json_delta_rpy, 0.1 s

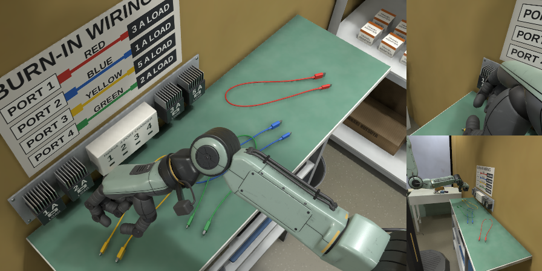R 532 -258 132, 37 32 -87, 83 -53 16, 7, tips 23 38 129, 24 75 130, 8 52 90, -13 48 80. Base. Camera 443 101 928, -12 -55 -82, -98 21 0

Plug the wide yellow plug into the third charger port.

{"arm": {"position": {"x": -2.1, "y": -2.7, "z": -4.4}}}
